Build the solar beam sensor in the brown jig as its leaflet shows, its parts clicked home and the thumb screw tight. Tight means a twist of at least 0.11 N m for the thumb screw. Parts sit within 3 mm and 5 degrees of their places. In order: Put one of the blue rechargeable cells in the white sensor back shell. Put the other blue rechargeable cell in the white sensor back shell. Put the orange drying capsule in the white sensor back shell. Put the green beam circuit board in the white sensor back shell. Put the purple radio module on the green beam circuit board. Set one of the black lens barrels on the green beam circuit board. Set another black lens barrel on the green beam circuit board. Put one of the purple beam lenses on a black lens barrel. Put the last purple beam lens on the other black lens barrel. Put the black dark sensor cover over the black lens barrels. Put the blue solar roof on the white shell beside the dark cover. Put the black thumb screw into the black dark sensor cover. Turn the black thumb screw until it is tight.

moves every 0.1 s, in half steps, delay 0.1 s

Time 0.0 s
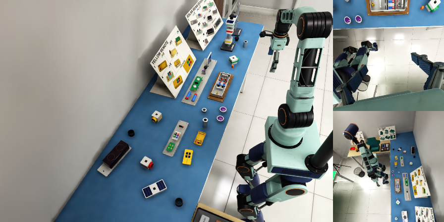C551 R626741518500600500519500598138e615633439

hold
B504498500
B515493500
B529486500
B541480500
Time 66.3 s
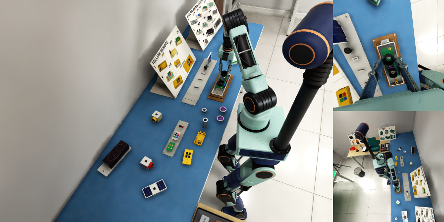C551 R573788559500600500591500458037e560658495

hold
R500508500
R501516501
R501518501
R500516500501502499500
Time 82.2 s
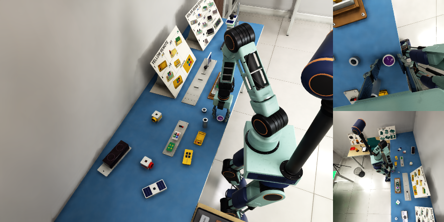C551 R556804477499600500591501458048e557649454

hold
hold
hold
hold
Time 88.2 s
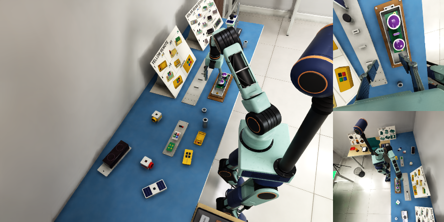C551 R547785541500600500590500457072e542663471

hold
hold
hold
hold
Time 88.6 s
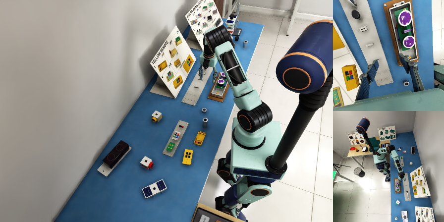C551 R544785543500600500590500457072e541663472

hold
hold
R481496482
R459492462500502500500
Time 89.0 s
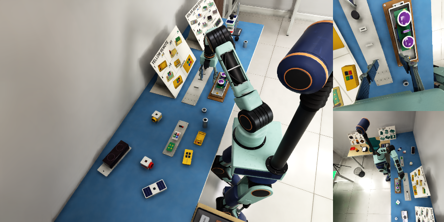C551 R543785543500600500590500457072e540662471

R434492442
R420496430500502500500
R414500422500504500500
R411500419
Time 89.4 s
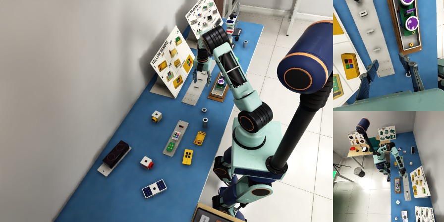C551 R528784529500600500589500455072e532656461

R413500423500502500500
R413500423497504500500
R411500422
R414500422500502500500
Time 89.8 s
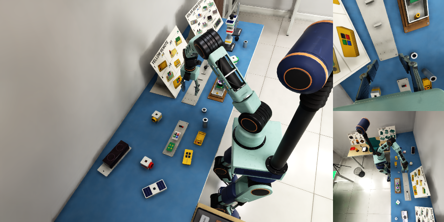C551 R508784513500600500588500453072e524654449

R413500420500502500500
R413500420499504501500
R414500425
R413500423499502501500
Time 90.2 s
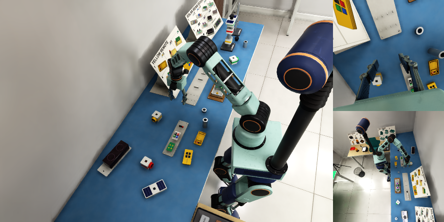C551 R489784496500600500587500451072e517653437

R411500419500502500500
R413500420500504500500
R414500422
R413500423499502501500
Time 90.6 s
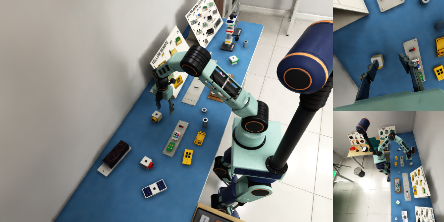C551 R470784479500600500586500449072e510656426

R413500423499502501500
R413500420499504501500
R414502422
R413500420500502500500
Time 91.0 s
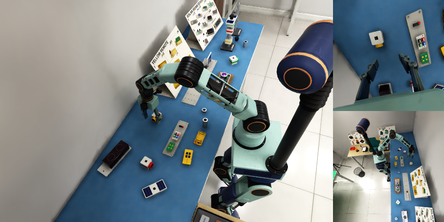C551 R453784464500600500585500447072e505660418

R414500422500504500500
R414500422
R416500423499502501500
R413500423499502501500
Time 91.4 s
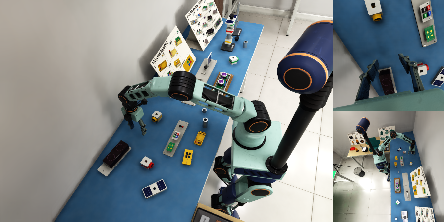C551 R431784445501600500583499445072e497671408

R411502422500504503500
R414502422
R423502430499502501500
R438502446499502501500
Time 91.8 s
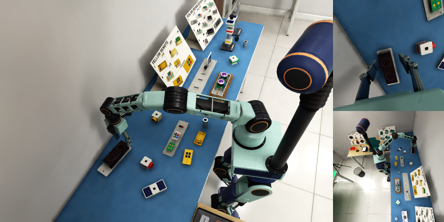C551 R414784430501600501582500443072e492681404

R456506462
R472508474
R487506488
R494504497
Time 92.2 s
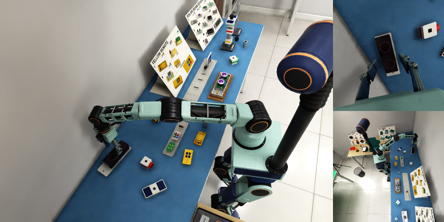C551 R404785421500600500582500442072e487694404

hold
hold
hold
R497520497500502500500
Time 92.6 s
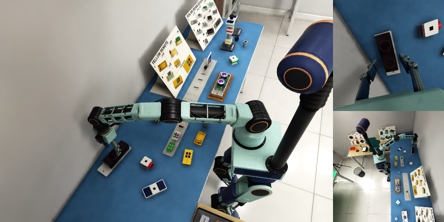C551 R403786421500600500582500442072e487694404

R493544496
R494560497
R499560499
R501550499
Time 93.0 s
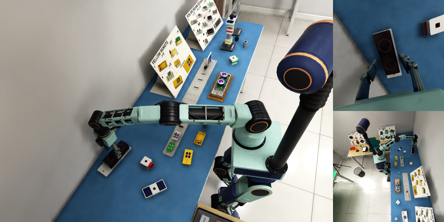C551 R402795420500600500581500442072e485702404

R500540500
R500522500
R500508500
R499500499
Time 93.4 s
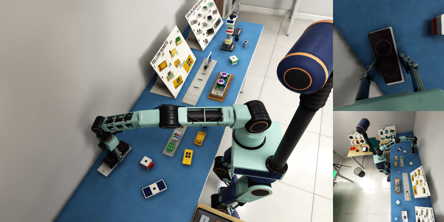C551 R403802420500600500581500441072e485705405

R499500499499502501472
hold
R501498501500500500500
R501500501
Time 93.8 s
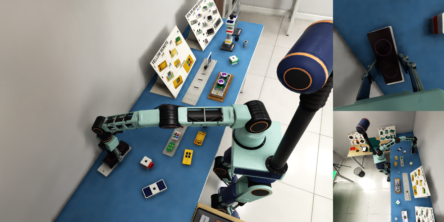C551 R402802420500600499581500441057e485704405

hold
hold
hold
hold
R500492500
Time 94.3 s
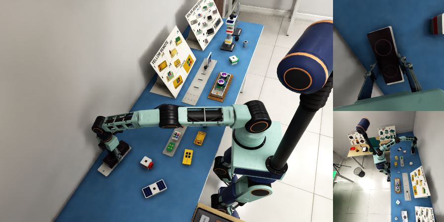C551 R403802420500600500581500441055e485705405

R500478500
R500446500
R506416505500498500500
R529410524
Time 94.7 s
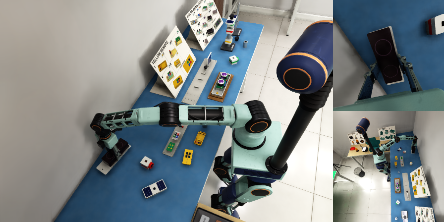C551 R403791421499600500581500442055e486697404

R559426545501498499500
R582456561501498499500
R592486568500496497500
R595500574500496497500e536432514
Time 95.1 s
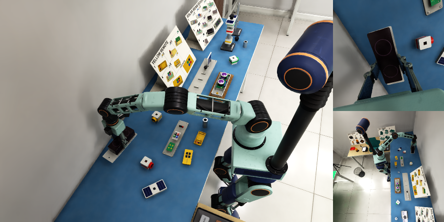C551 R419781432499600500582501443055e495675404

R598500576e536438517
R600498575501498499500e537444525
R600498575501496499500e537450531
R598500576e534458534
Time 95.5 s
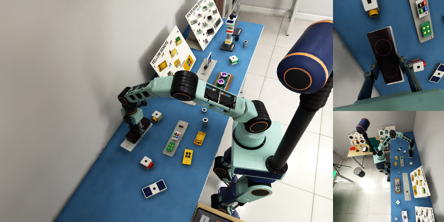C551 R441781448499600500584501445055e503662410

R597500575500498497500
R597500575500498497500
R597498575500496497500
R600498575500496500500
